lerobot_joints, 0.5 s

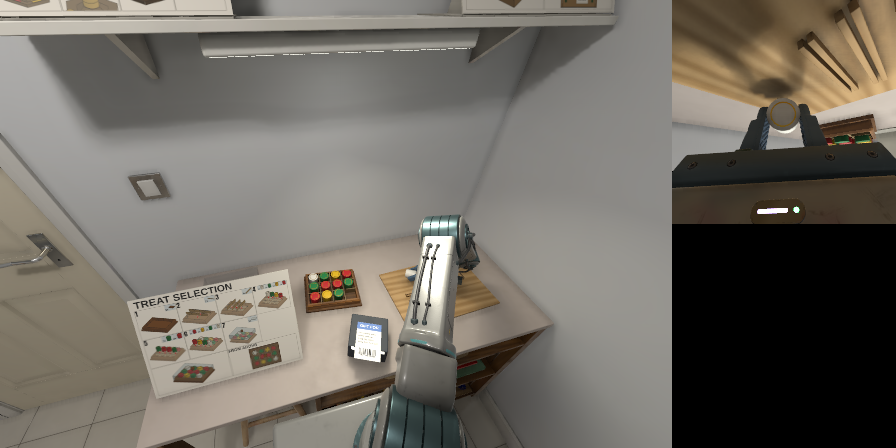R joints 33 74 -24 72 73 71 36, 569 -325 43, 40 54 -74, -80 59 0, 34. Torso joints 594. Base. Head -14 40. Camera 6 129 855, 74 -19 -64, -24 -97 0
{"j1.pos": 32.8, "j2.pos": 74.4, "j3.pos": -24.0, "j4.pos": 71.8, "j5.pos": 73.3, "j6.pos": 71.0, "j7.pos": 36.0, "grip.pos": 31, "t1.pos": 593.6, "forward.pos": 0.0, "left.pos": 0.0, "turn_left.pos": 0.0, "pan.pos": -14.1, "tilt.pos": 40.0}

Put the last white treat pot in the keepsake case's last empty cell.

{"j1.pos": 13.3, "j2.pos": 70.2, "j3.pos": -39.2, "j4.pos": 78.9, "j5.pos": 63.2, "j6.pos": 55.8, "j7.pos": 51.3, "grip.pos": 22, "t1.pos": 594.0, "forward.pos": 0.0, "left.pos": 0.0, "turn_left.pos": 0.0, "pan.pos": -14.1, "tilt.pos": 40.0}
